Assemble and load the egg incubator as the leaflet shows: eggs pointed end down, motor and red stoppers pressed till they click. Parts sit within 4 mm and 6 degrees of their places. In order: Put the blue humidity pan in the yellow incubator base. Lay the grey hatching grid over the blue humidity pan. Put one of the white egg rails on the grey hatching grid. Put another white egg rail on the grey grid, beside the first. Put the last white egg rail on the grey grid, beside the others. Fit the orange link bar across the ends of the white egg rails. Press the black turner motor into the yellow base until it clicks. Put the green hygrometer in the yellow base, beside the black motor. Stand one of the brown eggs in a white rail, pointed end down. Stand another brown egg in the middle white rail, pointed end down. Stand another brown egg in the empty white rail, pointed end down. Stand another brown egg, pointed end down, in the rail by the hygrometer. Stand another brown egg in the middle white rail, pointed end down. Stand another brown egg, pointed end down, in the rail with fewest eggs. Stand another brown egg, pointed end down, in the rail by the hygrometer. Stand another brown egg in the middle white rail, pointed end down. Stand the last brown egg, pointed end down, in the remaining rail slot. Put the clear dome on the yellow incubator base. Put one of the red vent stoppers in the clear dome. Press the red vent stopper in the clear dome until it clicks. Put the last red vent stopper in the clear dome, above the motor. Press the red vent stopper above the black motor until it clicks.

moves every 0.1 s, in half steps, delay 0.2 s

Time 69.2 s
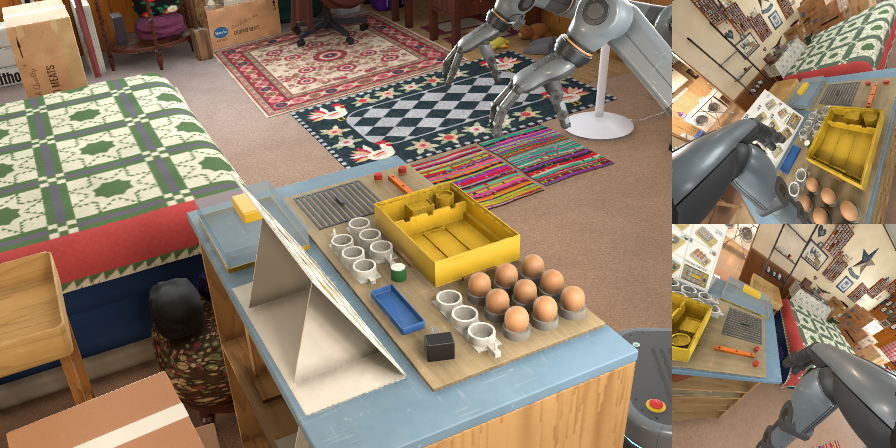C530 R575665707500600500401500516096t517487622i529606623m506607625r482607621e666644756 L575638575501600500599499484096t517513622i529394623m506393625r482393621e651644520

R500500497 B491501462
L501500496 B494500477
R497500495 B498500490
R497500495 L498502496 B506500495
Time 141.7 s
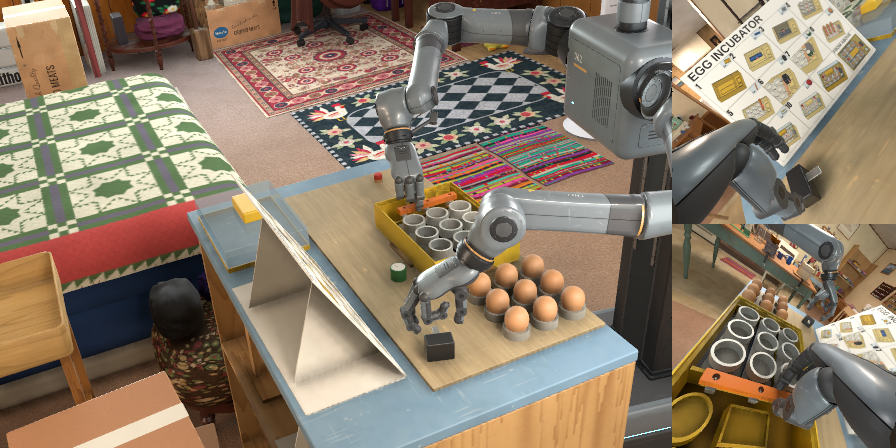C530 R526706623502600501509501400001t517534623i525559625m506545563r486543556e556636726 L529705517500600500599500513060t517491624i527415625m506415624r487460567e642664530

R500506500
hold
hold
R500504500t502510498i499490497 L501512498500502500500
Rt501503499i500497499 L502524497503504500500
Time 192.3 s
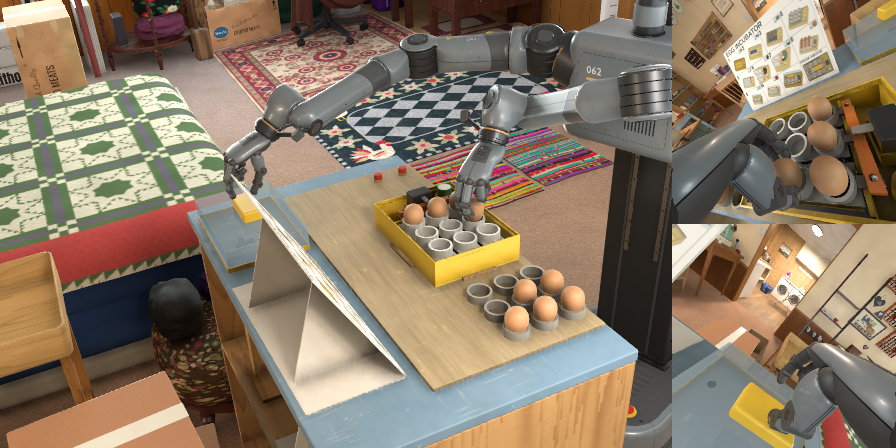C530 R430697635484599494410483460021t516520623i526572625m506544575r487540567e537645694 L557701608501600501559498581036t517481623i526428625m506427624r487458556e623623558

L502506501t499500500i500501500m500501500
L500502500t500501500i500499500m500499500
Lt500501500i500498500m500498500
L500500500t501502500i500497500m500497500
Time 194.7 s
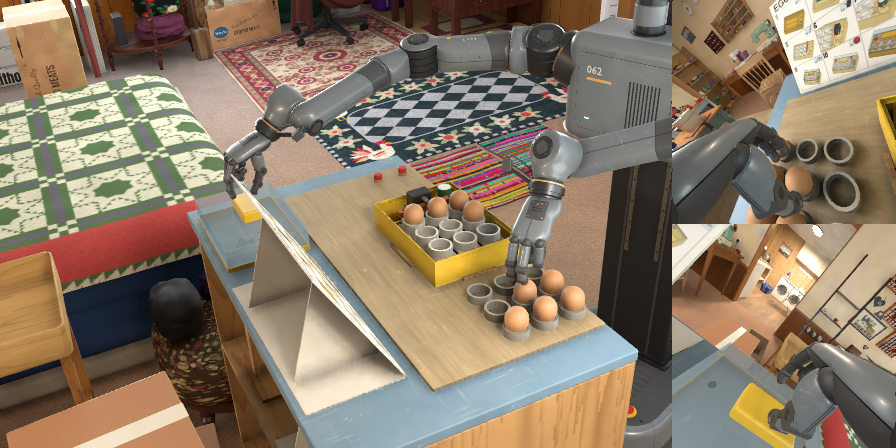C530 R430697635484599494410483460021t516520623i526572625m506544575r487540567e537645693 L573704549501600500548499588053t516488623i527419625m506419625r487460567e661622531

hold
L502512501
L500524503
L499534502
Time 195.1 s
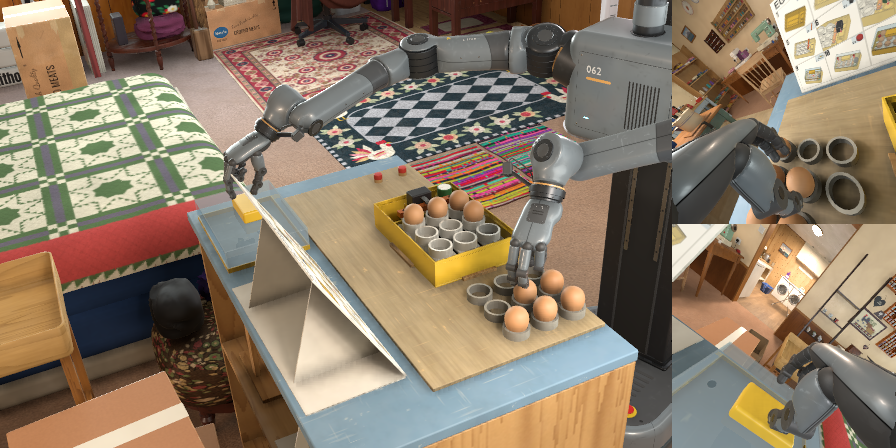C530 R430697635484599494410483460021t516520623i526572625m506544575r487540567e537645694 L573704549501600500548500588053t516488623i527419625m506419625r487460567e661623531

L500538500500498500500t500497500i500503500m500503500
L500534500t500495500i500505500m500505500
L502524501t500495500m500505500
L502512501t500495500i500505500m500505500
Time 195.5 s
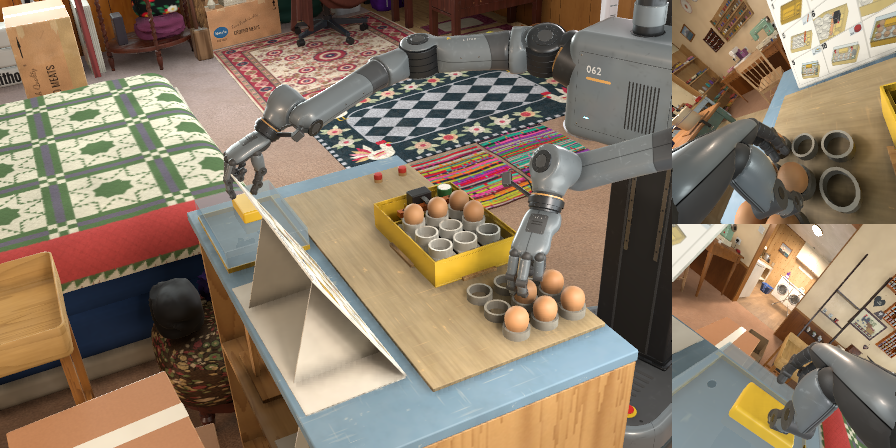C530 R430697635484599494410483460021t516520623i526572625m506544575r487540567e537645694 L573712550501600500547499588051t516487623i527420625m506420625r487460567e658627530

L500504500t500496500i500505500m500505500
Lt500496500i500505500m500505500
Lt500496500i500505500m500502500
Lt500501500i500505500m500499500
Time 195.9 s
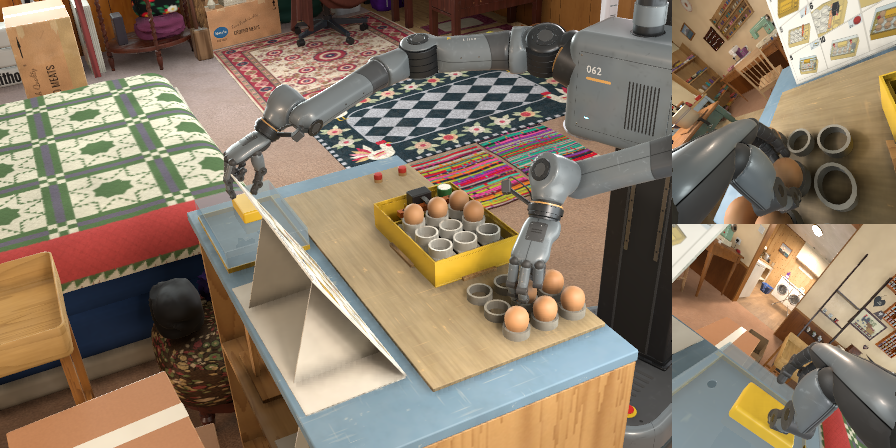C530 R430697635484599494410483460021t516520623i526572625m506544575r487540567e537645694 L573714550501600500547500588039t517482623i526426625m506426625r487460567e658629530

Lt501500500i500501500m500501500
Lt501496499i500501499m500503499
Lt501490499i500502499m500505499r500500497
L500496500t500494499i500501499m500503499
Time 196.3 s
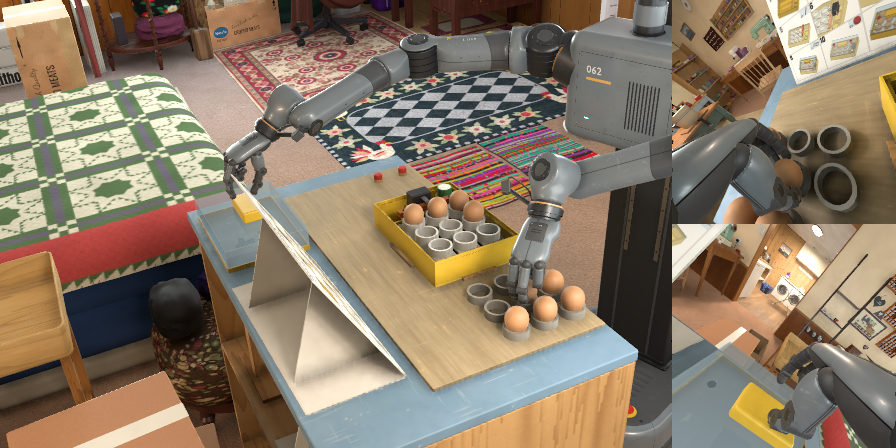C530 R430697635484599494410483460021t516520623i526572625m506544575r487540567e537645694 L573714550501600500547499588038t517482624i526429625m506427625r487460567e658629530

L500480500t500494499i500502500r500500497e503482502
L499458504t500494499i500503500m500504499r500500497
L490438523t500493499r500500497
L477426545i500504499m500505499r500500497
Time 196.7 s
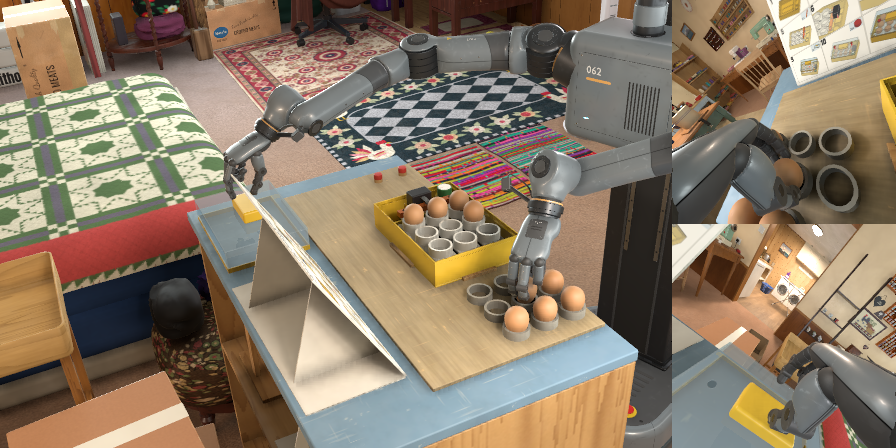C530 R430697635484599494410483460021t516520623i526572625m506544575r487540567e537645694 L573710550501600500547499588037t517481623i526428625m506427625r487460563e659626531

L460434573t500492499i500504499r500500497e448468530
L447448593e424476542
L440456605t500491499m500505499r500499497e413484551
L441460606t501490499i500504500e417488557
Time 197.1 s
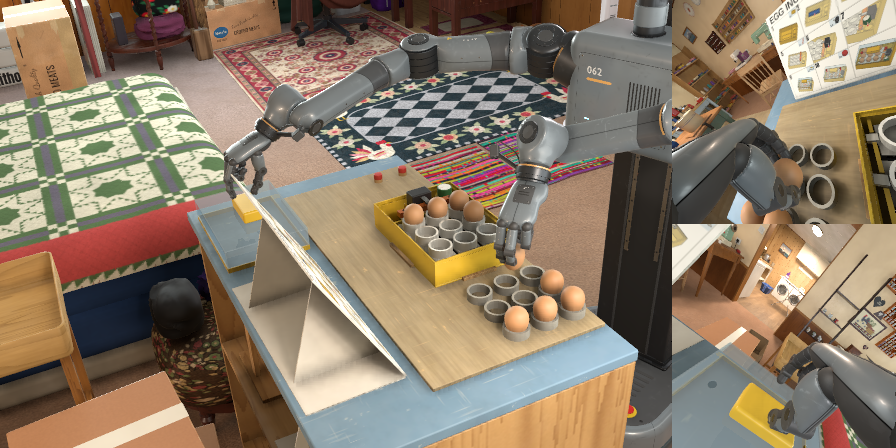C530 R430697635484599494410483460021t516520623i526572625m506544575r487540567e537645694 L565696564501600500547500588036t517481623i526429624m506427625r487460559e649619537

L442462605i500505499m500506498e422490563
L442468605r500499499e424494570
L444484603503500500500e426502577
L446502597t501489498r500499499
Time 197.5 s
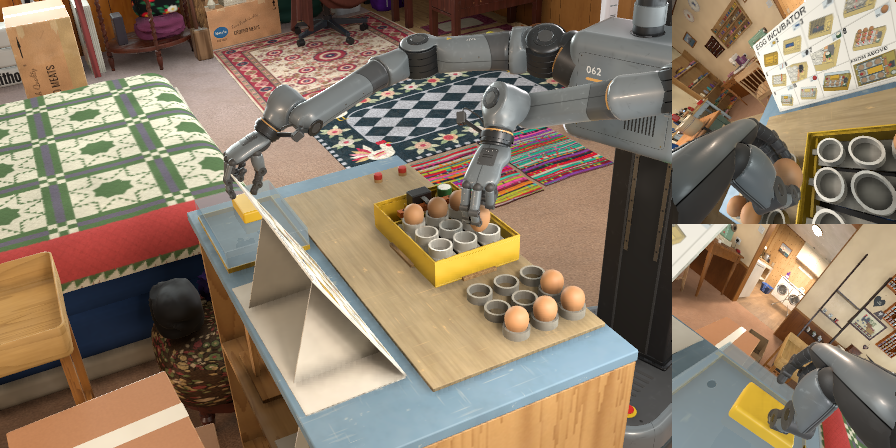C530 R430697635484599494410483460021t516520623i526572625m506544575r487540567e537645694 L553689587501600500547500588036t517480624i526429624m506427625r487458557e631617551

L461534569
L479558537
L493560512
L500544500
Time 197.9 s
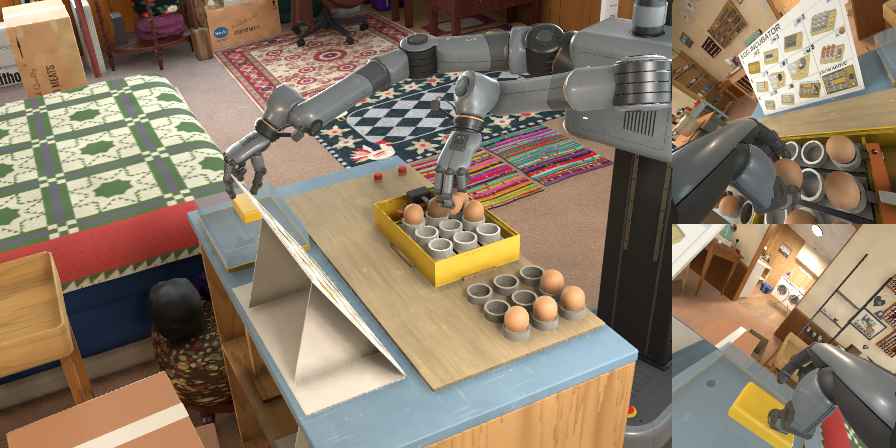C530 R430697636484599494410483460021t516520623i526572625m506544575r487540567e537645694 L544695603502600501547499588036t517480624i526429624m506427624r486457556e620623563

L501524498
hold
hold
hold
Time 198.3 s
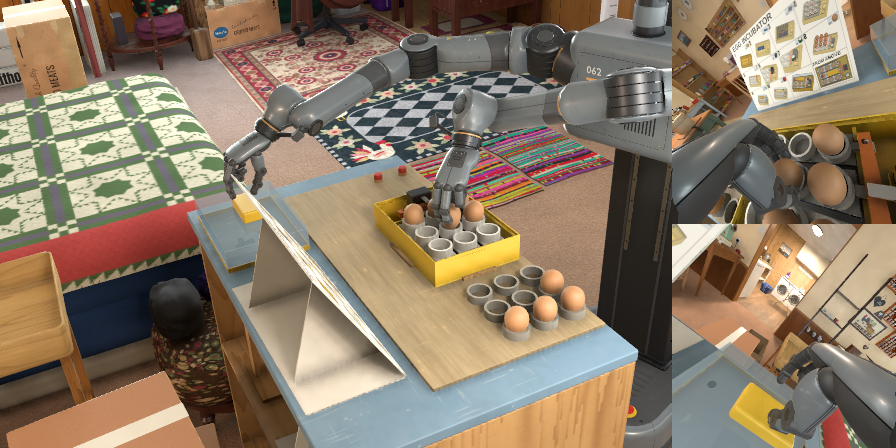C530 R430697635484599494410483460021t516520623i526572625m506544575r487540567e537645694 L544701603501600501547499588036t517480624i526429624m506427624r486457556e619626564

hold
hold
L500508497
L498514496t500492499i500503500m500504499
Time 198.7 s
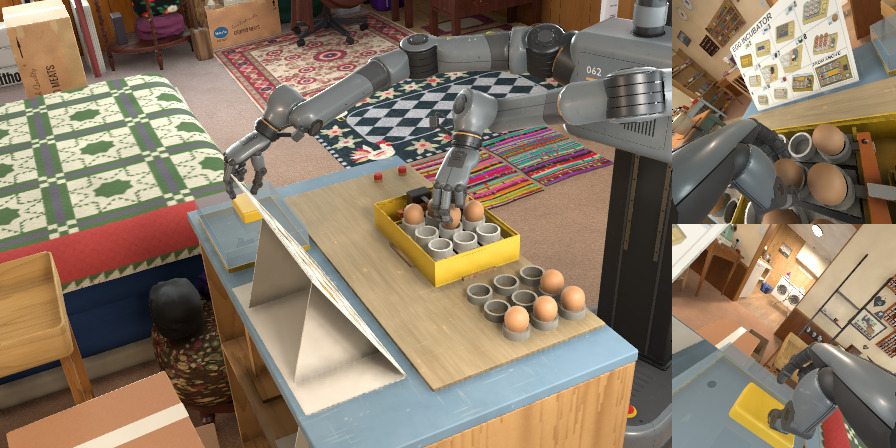C530 R430697635484599494410483460021t516520623i526572625m506544575r487540567e537645694 L544701603501600501547499588036t517480624i526429624m506427624r486457556e619626564

L500512497501502498500t500497500i500501500m500501500
L501506498t500501500i500499500m500499500
L500502500500500500500t500501500i500499500m500499500
Lt500502500i500498500m500498500
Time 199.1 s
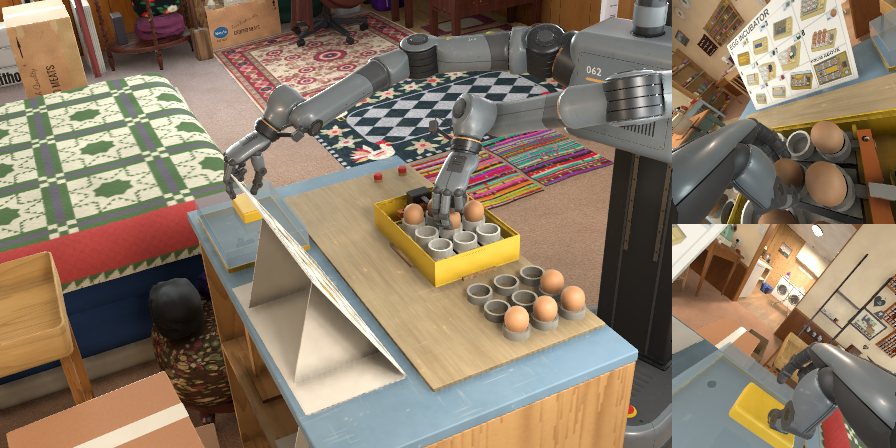C530 R430697635484599494410483460021t516520623i526572625m506544575r487540567e537645694 L544703602502600502548498588037t516481624i526429625m506427625r486457556e619627563

Lt500502500i500497500m500498500
Lt500506500i501493500m500494500r500501502
Lt500504500r500501505
L501496498r500501505
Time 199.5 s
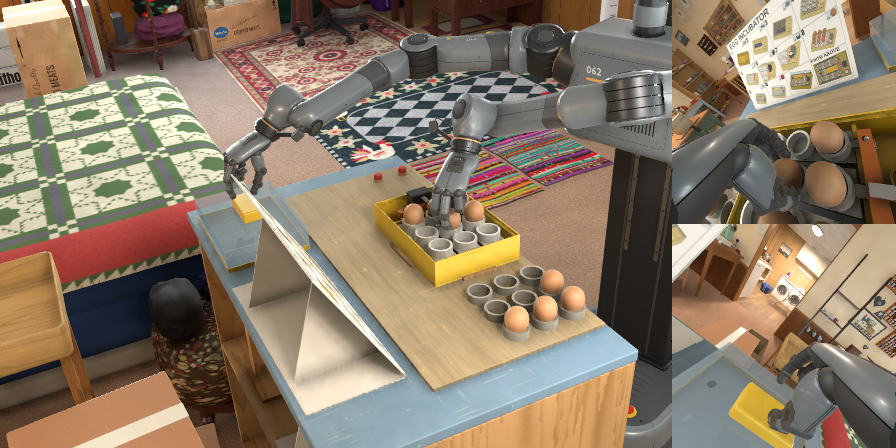C530 R430697635484599494410483460021t516520623i526572625m506544575r487540567e537645694 L544704602502600501547498588043t516484624i526425625m506424625r486458557e619627564

L500484500i500498500m500499500r500501505e502488501
L503468500i500498500m500499500r500501505e504476501
L509450492t500501500i500498500m500499500r500501505
L522442479i500498500
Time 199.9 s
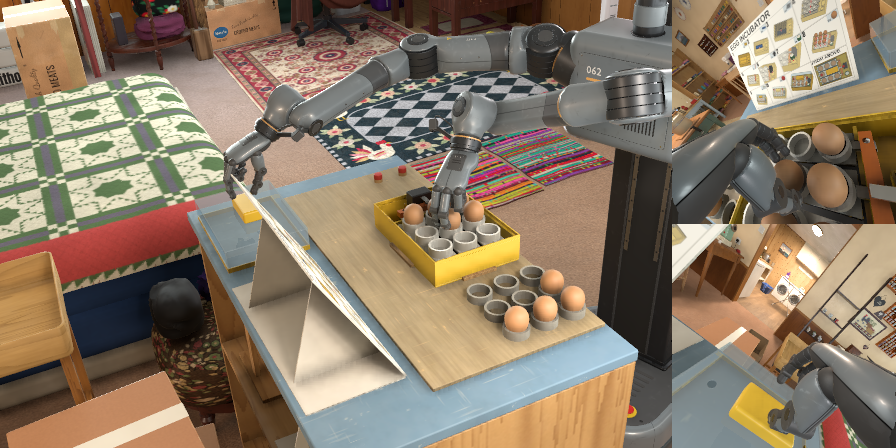C530 R430697635484599494410483460021t516520623i526572625m506544575r487540567e537645694 L544700602501600501548498588050t516487624i527420625m506420625r487459563e619625564

L544460454m500499500
L566486430500500500500
L577506418e571484426
L577516418497500500500e573490433
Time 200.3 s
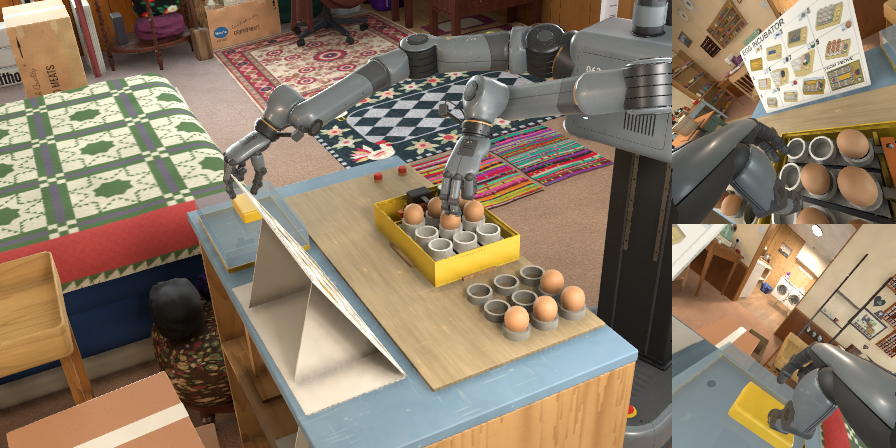C530 R430697636484599494410483460021t516520623i526572625m506544575r487540567e537645694 L552692593501600501548498588052t516487624i527419625m506419625r487460566e629620553

L576522420e577496438
L576526420e583500443
L577528418e589502448
L576528420e593506454
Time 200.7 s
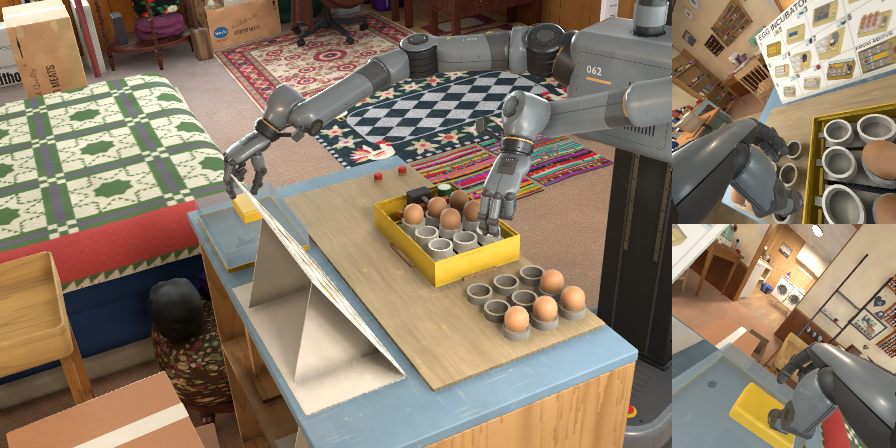C530 R430697635484599494410483460021t516520623i526572625m506544575r487540567e537645693 L569696575500600500548500588053t516487624i527419625m506418625r487460566e646618539

L572526425e591506462
L565524434e582504473
L544520454497498500500
L523516475
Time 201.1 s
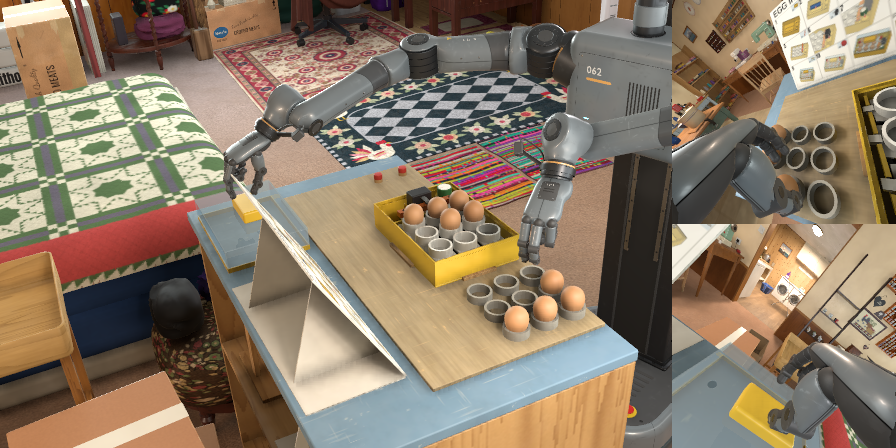C530 R430697635484599494410483460021t516520623i526572625m506544575r487540567e537645694 L584702559500600501548499588053t516487624i527419625m506418625r487460566e665619531

L510512490
hold
hold
hold
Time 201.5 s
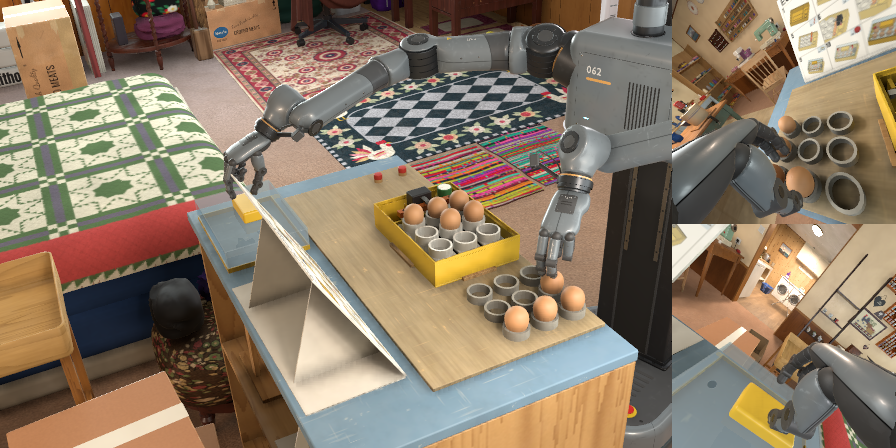C530 R430697635484599494410483460021t516520623i526572625m506544575r487540567e537645694 L588704556500600500547500588053t516487624i527419625m506418625r487460566e669621529

L500510500
L498524499
L498534499501502498500
L499538502t501497500i500503500m500503500
L500532500t501495500i500505500m500505500
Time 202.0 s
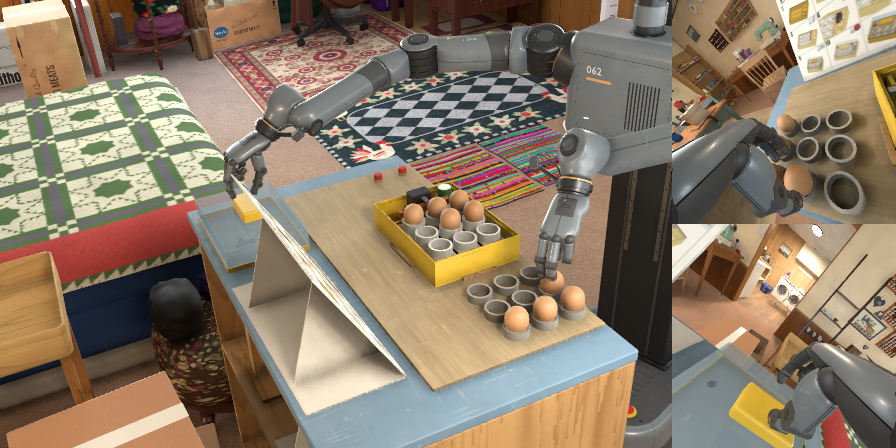C530 R430697635484599494410483460021t516520623i526572625m506544575r487540567e537645694 L587708556501600499547500588053t516487624i527419625m506418625r487460566e667623529

L502524501m500505500
L502514501t500496500i500505500m500505500
L500506500t500496500i500505500m500505500
Lt500496500i500505500m500505500
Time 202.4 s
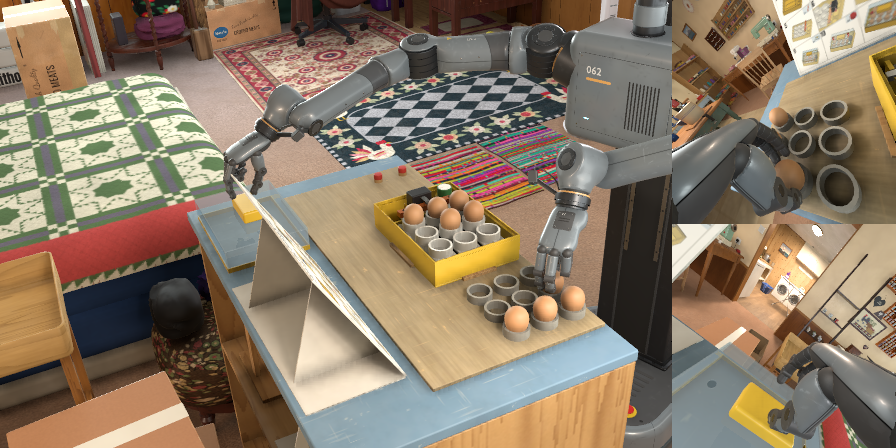C530 R430697635484599494410483460021t516520623i526572625m506544575r487540567e537645694 L587714556501600500548500588044t517483624i526423625m506423625r487460566e666626529

Lt500496500i500505500m500505500
Lt500501500i500505500m500500499
Lt500499499i500501500m500501499
Lt500494499i500501500m500503499
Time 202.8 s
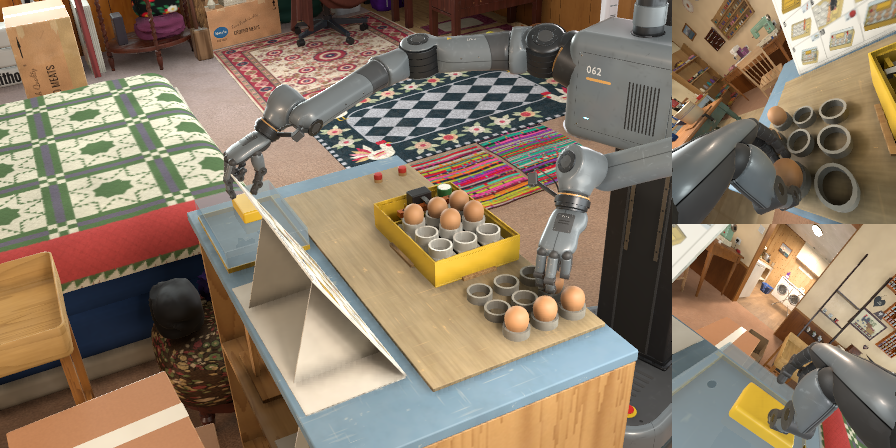C530 R430697635484599494410483460021t516520623i526572625m506544575r487540567e537645694 L587714556501600500548500588037t517481624i526428625m506427625r487460566e666626529

Lt501489498i500502499m500505499r500500497
L500496500t500491499
L500480500r500500497
L498460503r500500497e506474505
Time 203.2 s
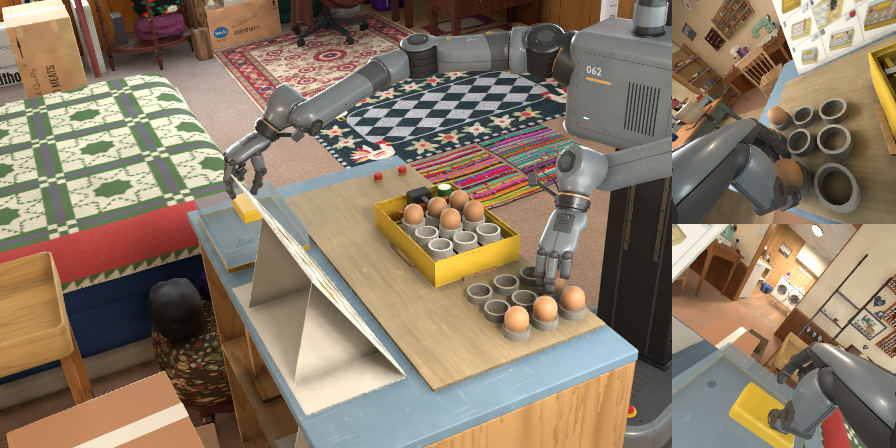C530 R430697635484599494410483460021t516520623i526572625m506544575r487540567e537645694 L587714556501600500548500588036t517480623i526429625m506427625r487460565e666626529

L483440515r500500497e495464509
L462428529t501492499e472464516
L433436546i500503500m500505499r500500497e440470524
L413452561503500500500e412482537
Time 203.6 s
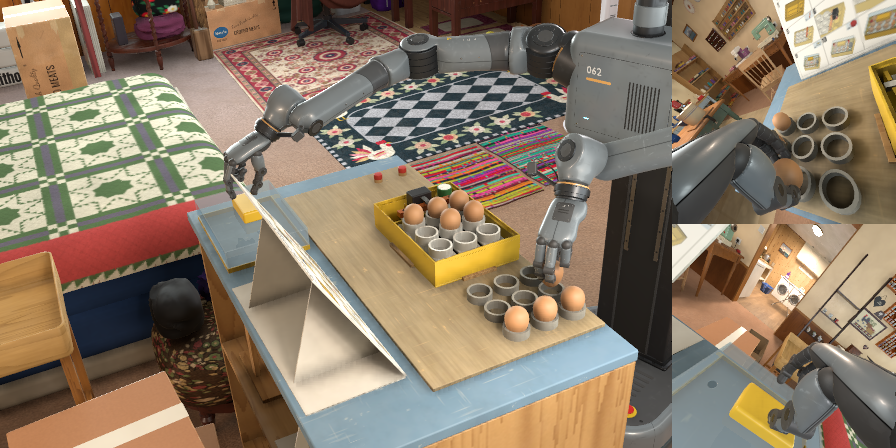C530 R430697635484599494410483460021t516520623i526572625m506544575r487540567e537645694 L585704558501600500548500588036t517480624i526429624m506427625r487460561e664620531

L401460570t501491499r500499497e403488545
L401460570t501490498i500504499m500506498e404492554
L404462569t501489498i500505499e410496559
L405462568m500507498r500499499e414500567
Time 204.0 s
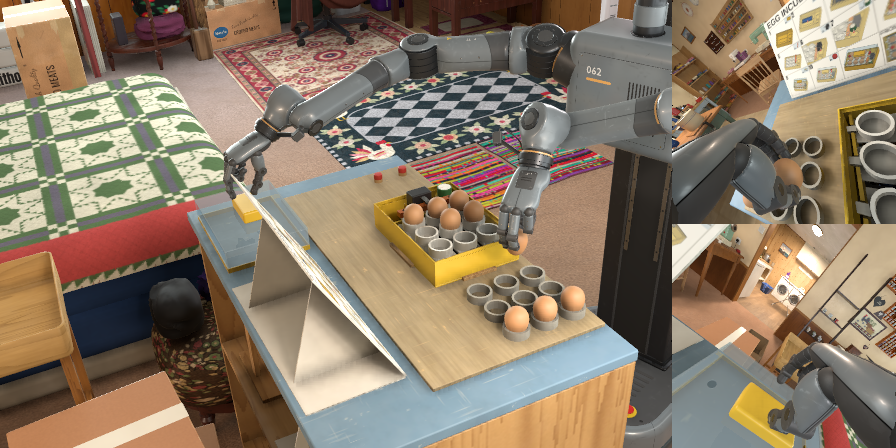C530 R430697635484599494410483460021t516520623i526572625m506544575r487540567e537645694 L566694571501600501548499588036t517480624i526429625m506427625r487459558e644617540

L404466569e420504572
L405472568502500501500r500499499e425508578
L408492565e430518582
L417516557e438530578
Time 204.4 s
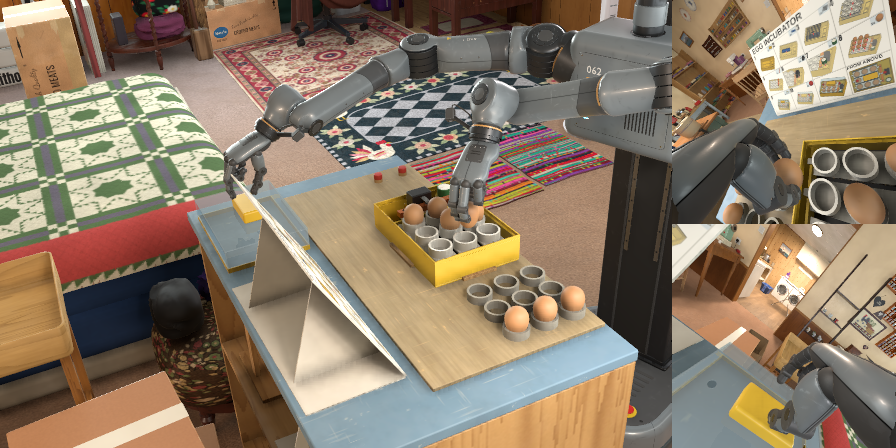C530 R430697635484599494410483460021t516520623i526572625m506544575r487540567e537645694 L545687586502600501547498588035t517480623i526429625m506427624r487458557e627618556

L447546535e458536553
L476566514
L494562501
L500544497
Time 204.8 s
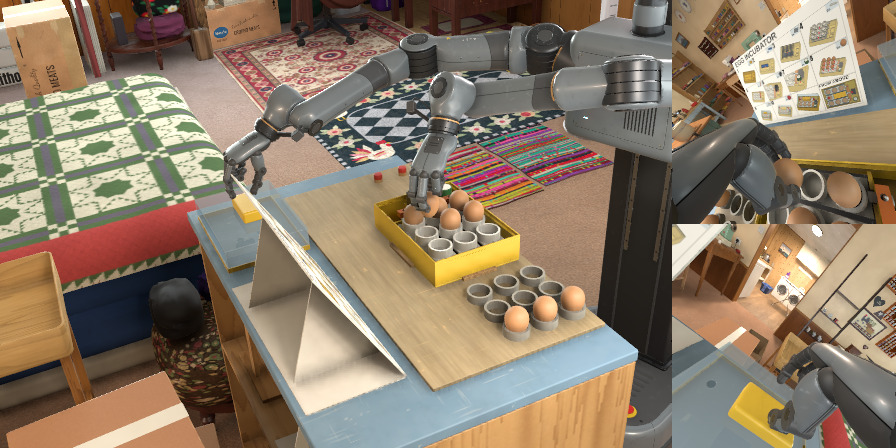C530 R430697636484599494410483460021t516520623i526572625m506544575r487540567e537645694 L531693597502600501547498588035t517480623i526429625m506427624r486458557e617625569

L501524498
hold
hold
hold
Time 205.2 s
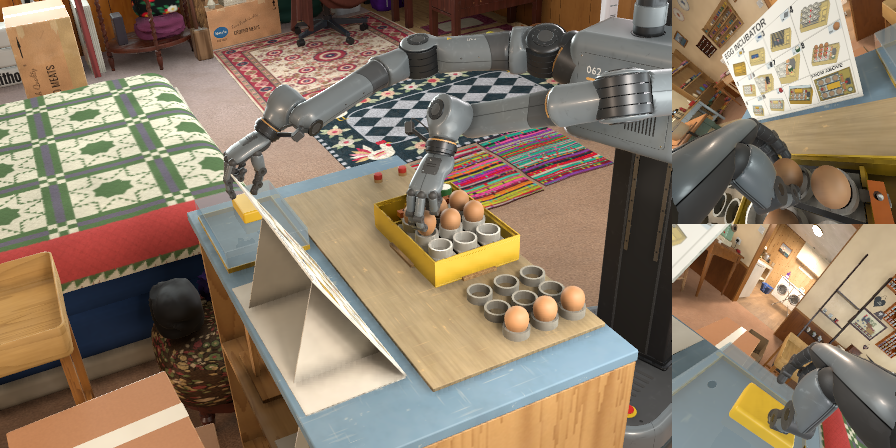C530 R430697635484599494410483460021t516520623i526572625m506544575r487540567e537645694 L530701597501600501547498588035t517480623i526429625m506427624r486458557e616628569

hold
hold
L503508500
L504516498500498497500t500492499i500503499m500505499
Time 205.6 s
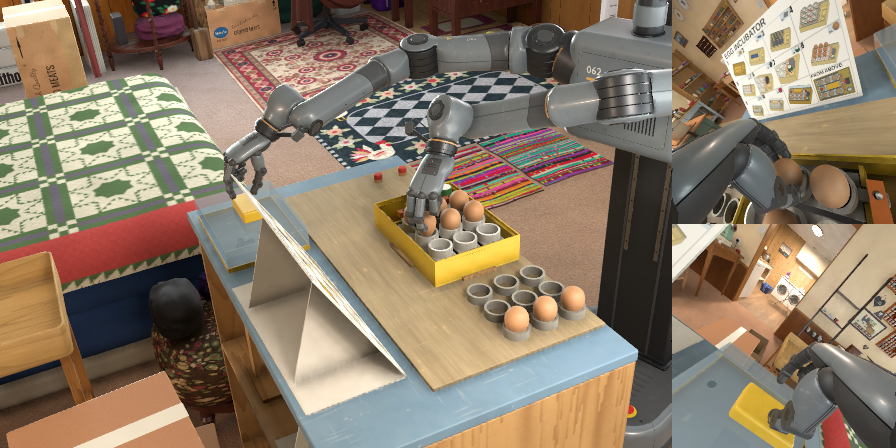C530 R430697635484599494410483460021t516520623i526572625m506544575r487540567e537645694 L530701596501600501547498588035t517480623i526429625m506427624r486458557e616628569

L503514500t500497500i500501500m500502500
L500506500500500500500t500501500i500499500m500499500
L500502500t500501500i500499500m500499500
Lt500502500i500498500m500498500
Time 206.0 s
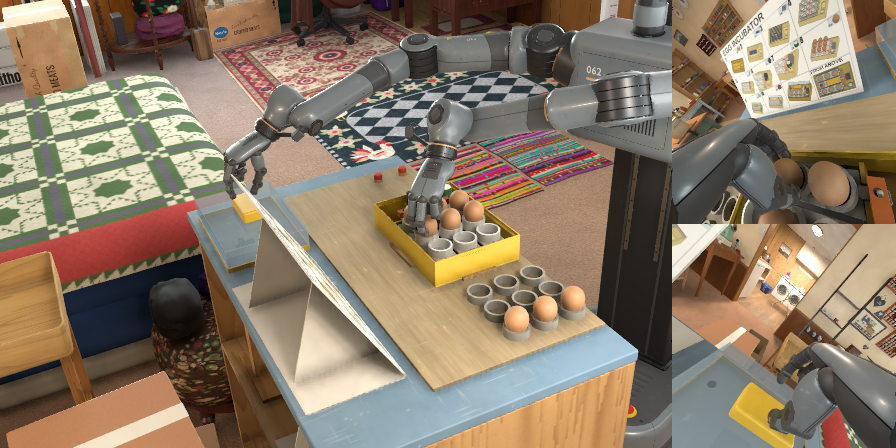C530 R430697635484599494410483460021t516520623i526572625m506544575r487540567e537645694 L531703597502600501547498588037t517481624i526429625m506427625r486458557e616630569

Lt500502500i500497500m500497500
Lt500506500i501493500m500494500r500501502
Lt500505500r500501505
L501490498t500503500r500502506
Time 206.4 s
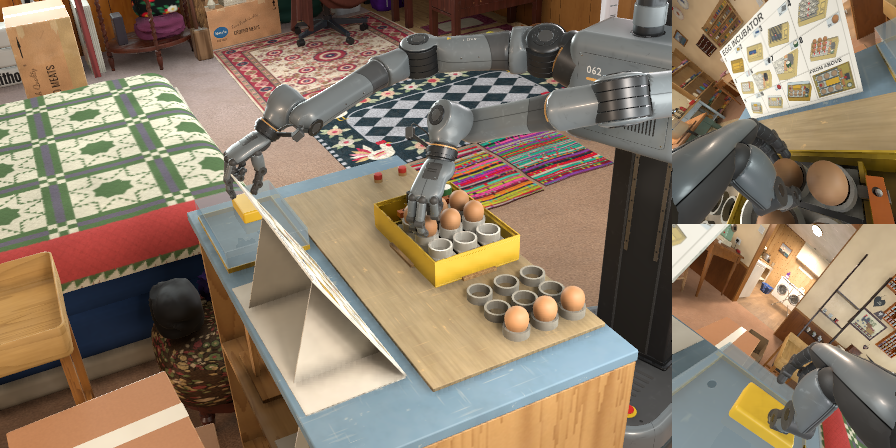C530 R430697635484599494410483460021t516520623i526572625m506544575r487540567e537645694 L531703597502600501547498588042t517483624i526426625m506424625r486458557e616630569

L501470498i500498500r500502506
L506454489t500501500i500498500m500498500r500501505
L516448470500502500500i500498500r500500504e522462472
L532458441500504500500
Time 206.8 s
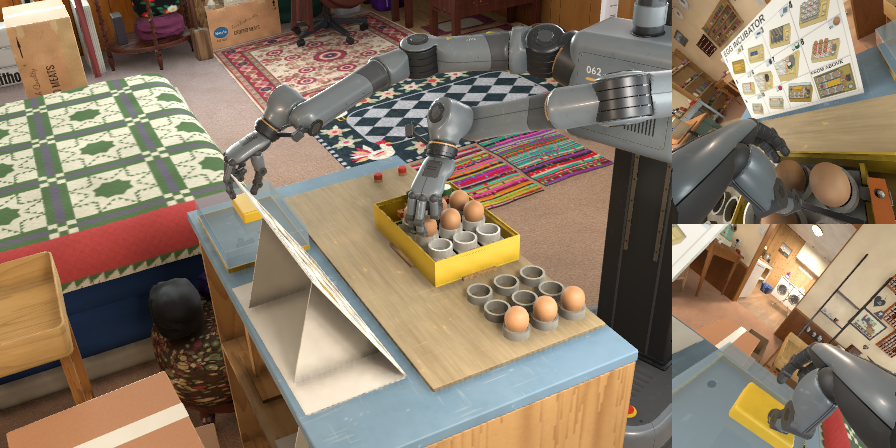C530 R430697635484599494410483460021t516520623i526572625m506544575r487540567e537645694 L531699596502600501547498588051t517487624i527420625m506420625r487460563e617627567

L547480412500506500500
L556502394500506500500
L559514386498506499500e576488420
L557520389498508499500e575494432
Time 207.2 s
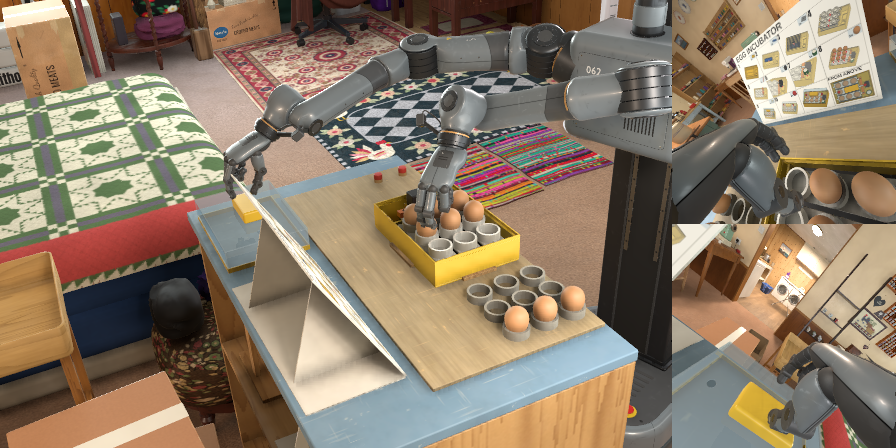C530 R430697636484599494410483460021t516520623i526572625m506544575r487540567e537645694 L538693581501600501550499587053t517488624i527419625m506418625r487460566e628622552

L557522389498508499500e582498435
L557524392500506500500e580504444
L558524388499506502500e585504450
L557522392499506502500e581506459
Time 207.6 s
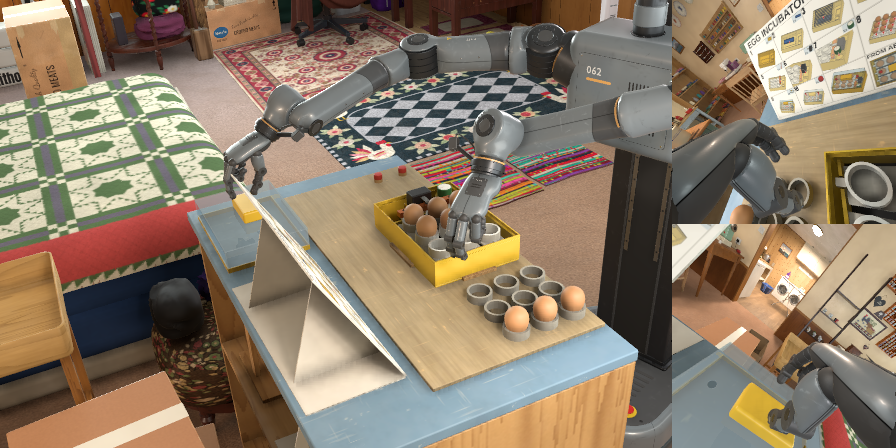C530 R430697635484599494410483460021t516520623i526572625m506544575r487540567e537645694 L551697557501600500555499584053t517488624i527419625m506418625r487460566e646621538

L555520398500506500500e576504468
L545520418500504500500
L529520444
L515514471500502500500
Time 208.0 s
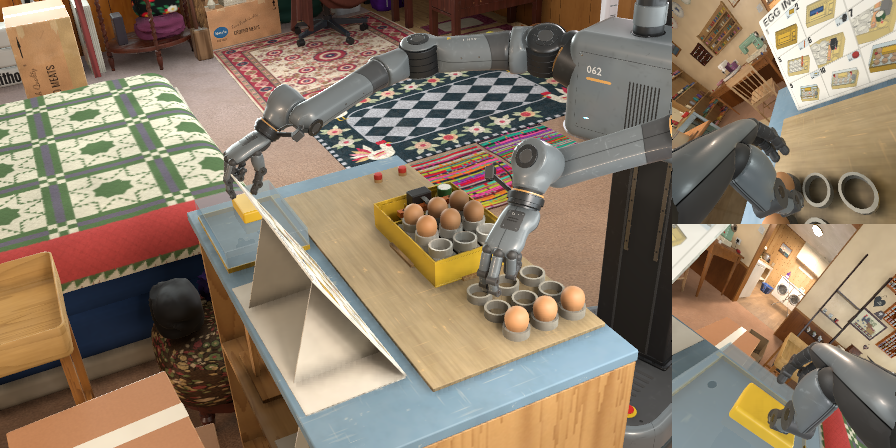C530 R430697635484599494410483460021t516520623i526572625m506544575r487540567e537645694 L563702534501600500559499581053t517488624i527419625m506418625r487460566e662622531

hold
hold
L500500500
hold
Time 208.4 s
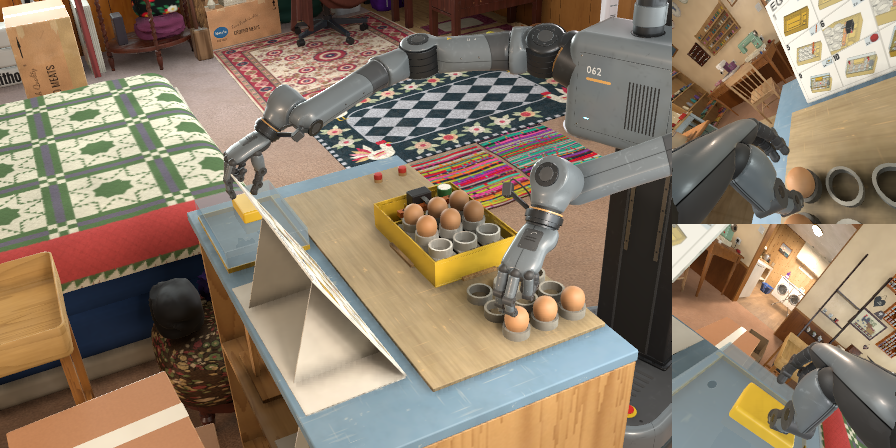C530 R430697635484599494410483460021t516520623i526572625m506544575r487540567e537645694 L565704529501600500560499580053t517488624i527419625m506418625r487460566e664623530

L500506500
L500516500
L500528500
L500536500
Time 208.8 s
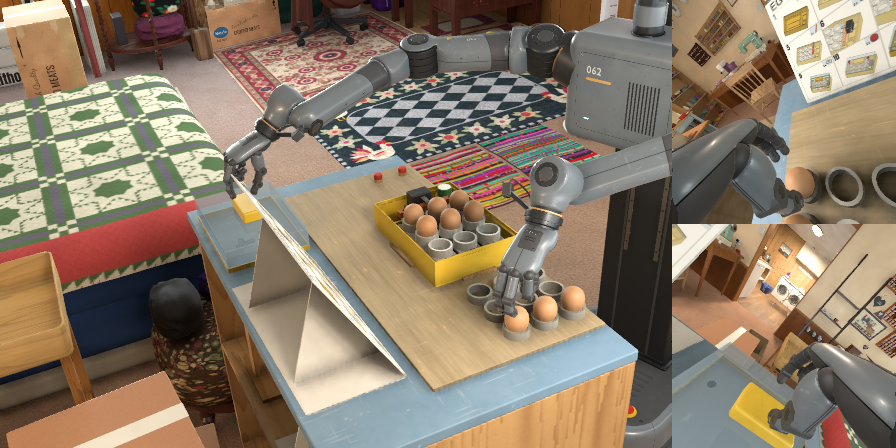C530 R430697635484599494410483460021t516520623i526572625m506544575r487540567e537645694 L565705529501600500560499580053t517488624i527419625m506418625r487460566e664624530

L500538500t500495500i500505500m500505500
L502532501500498500500
L502522501t500495500m500505500
Lt500496500i500505500m500505500
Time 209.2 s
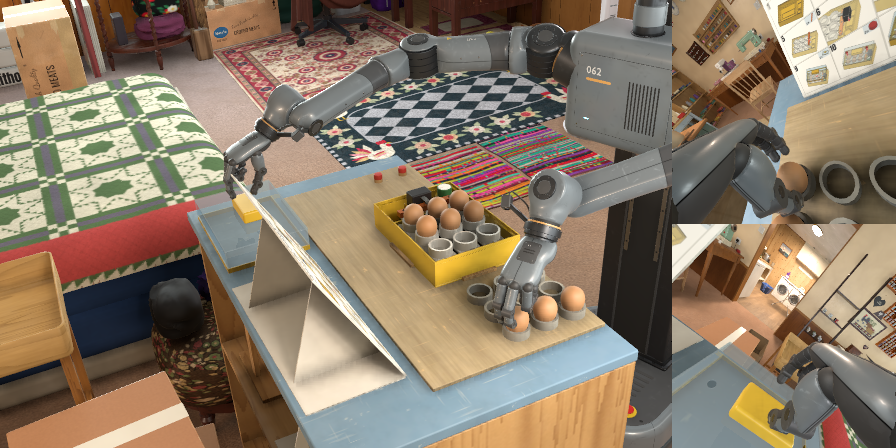C530 R430697635484599494410483460021t516520623i526572625m506544575r487540567e537645694 L565713529501600500559499580049t517486624i526421625m506420625r487460566e662629529

Lt500496500i500505500m500505500
Lt500496500i500505500m500505500
Lt500501500i500505500m500501500
Lt500497499i500501500m500501499
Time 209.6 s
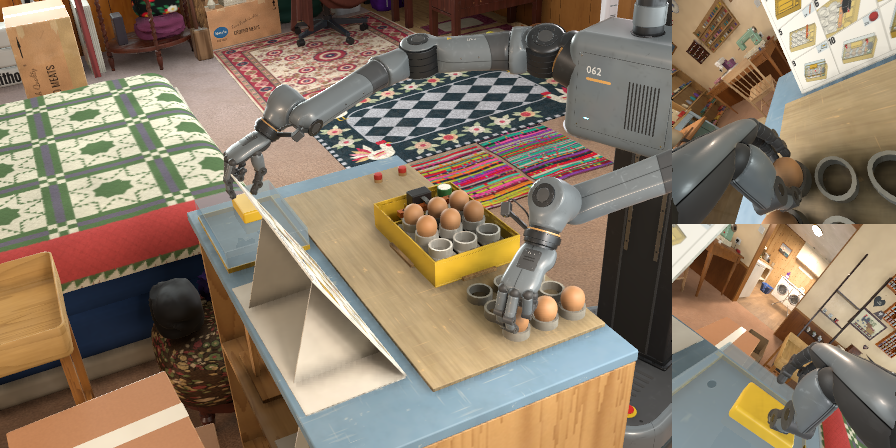C530 R430697635484599494410483460021t516520623i526572625m506544575r487540567e537645694 L565715529501600500559499581039t517482624i526427625m506426625r487460566e662629529

Lt500493499i500502500m500503499r500500499
Lt501487498i500503499m500505498r500500497
Lt501489498
L500490500t501489498i500506499m500507499r500500497
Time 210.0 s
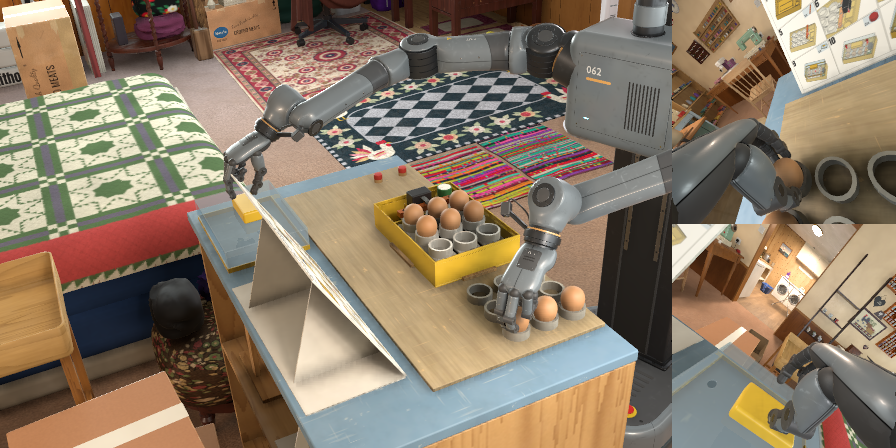C530 R430697635484599494410483460021t516520623i526572625m506544575r487540567e537645694 L565715529501600500559499581038t517481624i526428625m506427625r487460566e662629529

L500470500r500500497e502476504
L501444506
L500414516m500506498r500500497
L499410540
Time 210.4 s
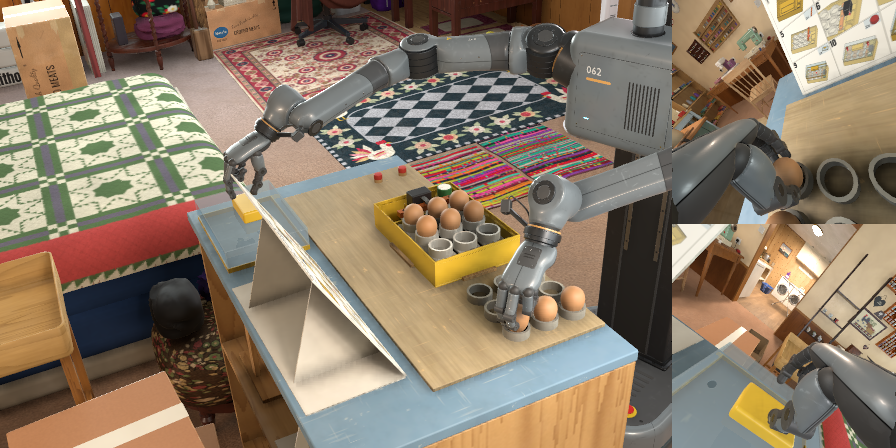C530 R430697635484599494410483460021t516520623i526572625m506544575r487540567e537645694 L565711529501600500559499581036t517480623i526428625m506427625r487460562e663625530

L497434582r500500497
L495460613e465472518
L493474627e450474524
L492478629r500499499e446480526
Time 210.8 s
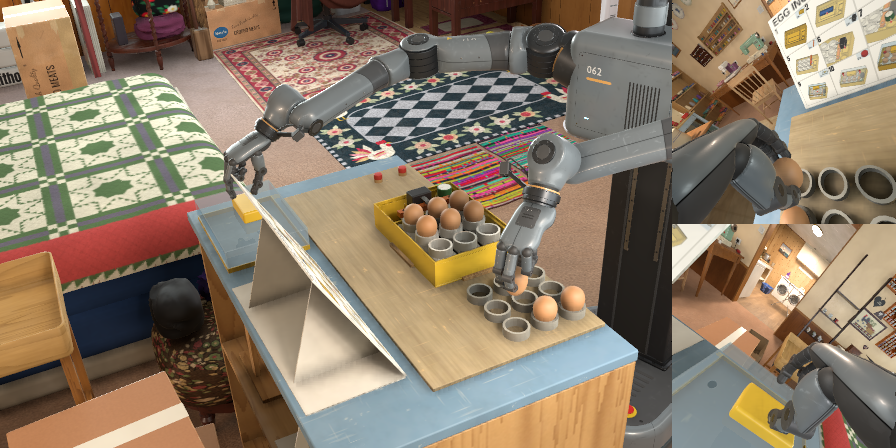C530 R430697635484599494410483460021t516520623i526572625m506544575r487540567e537645694 L565695541500600500559500581036t517481623i526428625m506428625r487460559e661618532

L493480627e440484531
L495480626e436482539
L496478624r500499499e434482545
L497484620501502498500e434488547
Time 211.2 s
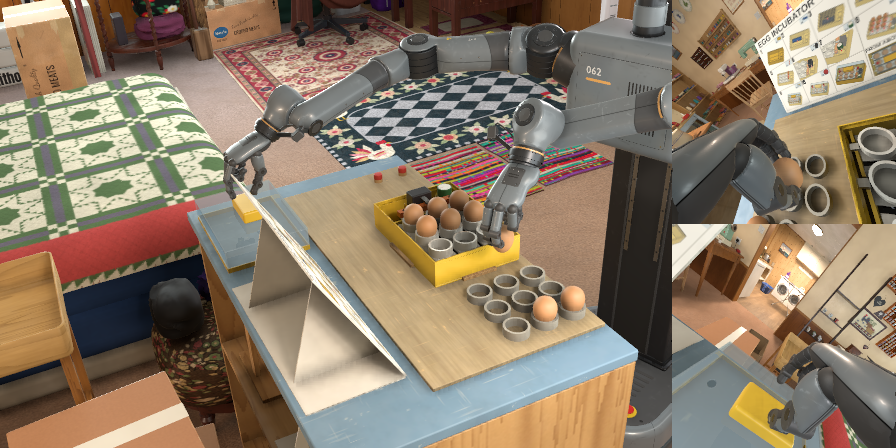C530 R430697635484599494410483460021t516520623i526572625m506544575r487540567e537645694 L564690569501600500559500581036t517481623i526428625m506428625r487459558e648614539

L497500607e437498547
L498522577e449510539
L497548536e465522521
L499560507
